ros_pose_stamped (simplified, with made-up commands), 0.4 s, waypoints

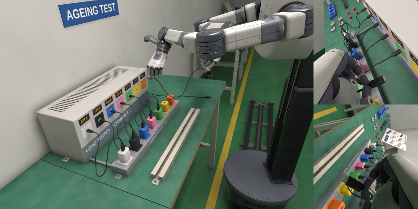R 403 109 232, 59 -10 -80, 16 99 -1, 0, tips 17 37 107, 19 51 109, 7 45 63, -10 44 56, -22 42 51. L 652 144 204, 14 -4 -99, -30 -95 0, 0, tips 17 -35 107, 19 -49 108, 7 -46 62, -10 -44 55, -22 -42 51. Base. Camera 464 1112 608, 16 -86 -49, -99 -14 -7
right_pose: {position: {x: 0.4025, y: 0.1087, z: 0.2324}, orientation: {x: 0.073, y: 0.947, z: -0.027, w: 0.312}}
right_gripper: {position: 0.0000}
right_thumb: {thumb_x: 0.0171, thumb_y: 0.0374, thumb_z: 0.1067}
right_index: {index_x: 0.0190, index_y: 0.0513, index_z: 0.1086}
right_middle: {middle_x: 0.0069, middle_y: 0.0451, middle_z: 0.0627}
right_ring: {ring_x: -0.0098, ring_y: 0.0438, ring_z: 0.0557}
right_little: {little_x: -0.0219, little_y: 0.0423, little_z: 0.0509}
left_pose: {position: {x: 0.6516, y: 0.1444, z: 0.2042}, orientation: {x: 0.986, y: -0.151, z: 0.071, w: 0.011}}
left_gripper: {position: 0.0000}
left_thumb: {thumb_x: 0.0171, thumb_y: -0.0351, thumb_z: 0.1069}
left_index: {index_x: 0.0194, index_y: -0.0492, index_z: 0.1082}
left_middle: {middle_x: 0.0068, middle_y: -0.0455, middle_z: 0.0621}
left_ring: {ring_x: -0.0104, ring_y: -0.0436, ring_z: 0.0553}
left_little: {little_x: -0.0221, little_y: -0.0423, little_z: 0.0506}
base: {forward: 0.0000, left: 0.0000, turn_left: 0.000}

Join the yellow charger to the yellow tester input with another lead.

right_pose: {position: {x: 0.4646, y: 0.1302, z: 0.2052}, orientation: {x: 0.065, y: 0.846, z: -0.040, w: 0.528}}
right_thumb: {thumb_x: 0.0191, thumb_y: 0.0494, thumb_z: 0.0997}
right_index: {index_x: 0.0220, index_y: 0.0402, index_z: 0.1006}
right_middle: {middle_x: 0.0069, middle_y: 0.0451, middle_z: 0.0628}
right_ring: {ring_x: -0.0101, ring_y: 0.0436, ring_z: 0.0548}
right_little: {little_x: -0.0215, little_y: 0.0423, little_z: 0.0510}
left_pose: {position: {x: 0.6680, y: 0.1356, z: 0.1566}, orientation: {x: 0.984, y: -0.150, z: 0.090, w: 0.013}}
left_gripper: {position: 0.0001}
left_thumb: {thumb_x: 0.0192, thumb_y: -0.0480, thumb_z: 0.1001}
left_index: {index_x: 0.0224, index_y: -0.0381, index_z: 0.0999}
left_middle: {middle_x: 0.0068, middle_y: -0.0457, middle_z: 0.0622}
left_ring: {ring_x: -0.0106, ring_y: -0.0434, ring_z: 0.0552}
left_little: {little_x: -0.0216, little_y: -0.0423, little_z: 0.0510}
base: {forward: 0.0000, left: -0.0001, turn_left: 0.000}
